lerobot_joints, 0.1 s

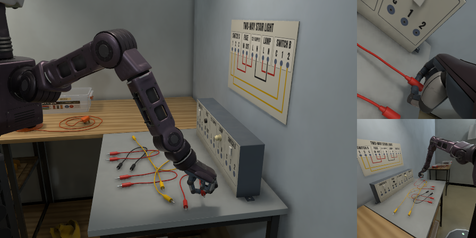R joints -15 120 -69 94 -60 -16 -146, 220 -648 837, 0 -1 -100, 62 -79 0, 1, tips 14 28 89, 16 47 91, 6 37 53, -8 34 48, -18 35 43. Torso joints 602. Base. Camera -410 -1004 1309, 78 54 -32, 57 -82 0
{"j1.pos": -14.9, "j2.pos": 120.3, "j3.pos": -69.2, "j4.pos": 93.6, "j5.pos": -59.7, "j6.pos": -15.6, "j7.pos": -146.0, "grip.pos": 2, "thumb_x.pos": 14.4, "thumb_y.pos": 28.0, "thumb_z.pos": 89.4, "index_x.pos": 15.5, "index_y.pos": 47.1, "index_z.pos": 91.0, "middle_x.pos": 5.5, "middle_y.pos": 36.9, "middle_z.pos": 53.2, "ring_x.pos": -8.4, "ring_y.pos": 34.5, "ring_z.pos": 47.8, "little_x.pos": -18.3, "little_y.pos": 34.5, "little_z.pos": 43.5, "t1.pos": 602.4, "forward.pos": 0.0, "left.pos": 0.0, "turn_left.pos": 0.0}

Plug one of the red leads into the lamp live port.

{"j1.pos": -13.6, "j2.pos": 120.0, "j3.pos": -69.5, "j4.pos": 93.4, "j5.pos": -61.8, "j6.pos": -15.2, "j7.pos": -145.7, "grip.pos": 0, "thumb_x.pos": 16.6, "thumb_y.pos": 43.9, "thumb_z.pos": 81.2, "index_x.pos": 18.8, "index_y.pos": 33.1, "index_z.pos": 81.8, "middle_x.pos": 5.5, "middle_y.pos": 36.9, "middle_z.pos": 53.1, "ring_x.pos": -8.4, "ring_y.pos": 34.6, "ring_z.pos": 47.6, "little_x.pos": -17.7, "little_y.pos": 33.8, "little_z.pos": 44.0, "t1.pos": 602.4, "forward.pos": -0.1, "left.pos": 0.0, "turn_left.pos": 0.0}
